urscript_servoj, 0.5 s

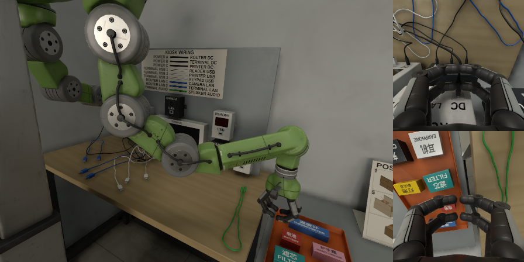R joints 57 3 37 66 135 130 -4, 338 -574 923, 5 0 -100, 17 99 0, 3, tips 19 -9 131, 18 10 130, -18 9 131, -18 -9 130. L joints 19 29 35 49 121 146 12, 597 376 1045, 1 0 -100, 0 100 0, 0, tips 19 6 129, 18 -4 129, -18 -10 129, -18 11 129. Torso joints 817. Base. Camera -247 -581 1336, 85 45 -28, 49 -87 6
servoj([0.9923, 0.0532, 0.6373, 1.1488, 2.3557, 2.2752, -0.0644]) # right
rq_move(249) # right
set_thumb([0.019, -0.009, 0.131]) # right
set_index([0.018, 0.010, 0.130]) # right
set_middle([-0.018, 0.009, 0.131]) # right
set_ring([-0.018, -0.009, 0.130]) # right
servoj([0.3355, 0.5059, 0.6056, 0.8515, 2.1187, 2.5555, 0.2113]) # left
rq_move(255) # left
set_thumb([0.019, 0.006, 0.129]) # left
set_index([0.018, -0.004, 0.129]) # left
set_middle([-0.018, -0.010, 0.129]) # left
set_ring([-0.018, 0.011, 0.129]) # left
set_torso([0.817])
set_base([0.000, 0.000, 0.0000])

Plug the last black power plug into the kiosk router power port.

servoj([0.9867, 0.0604, 0.6320, 1.1430, 2.3561, 2.2708, -0.0569]) # right
rq_move(250) # right
set_thumb([0.019, -0.010, 0.130]) # right
set_middle([-0.018, 0.009, 0.130]) # right
set_ring([-0.018, -0.010, 0.130]) # right
servoj([0.3259, 0.5898, 0.5299, 0.8189, 2.1592, 2.5017, 0.2603]) # left
set_thumb([0.019, -0.013, 0.114]) # left
set_index([0.018, 0.023, 0.105]) # left
set_middle([-0.018, 0.018, 0.105]) # left
set_ring([-0.018, -0.018, 0.106]) # left
